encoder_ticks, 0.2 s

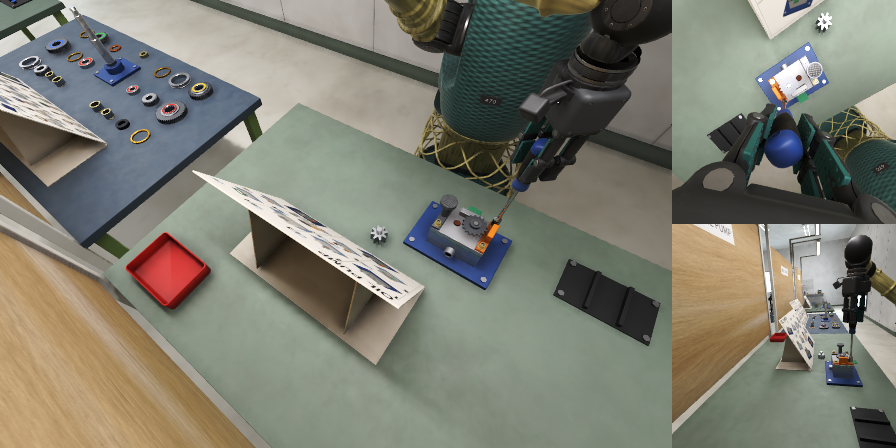R joints 133 16 73 87 -49 -91 -56, 682 85 277, 1 0 -100, -87 -50 -1, 30. Torso joints 407. Base. Camera 1113 -22 674, -44 -29 -85, -43 90 -8
3567,2235,2881,3036,1485,1017,1416,30,407,0,0,2048

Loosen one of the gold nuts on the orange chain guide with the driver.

3524,2246,2939,3036,1449,984,1126,0,408,0,0,2048
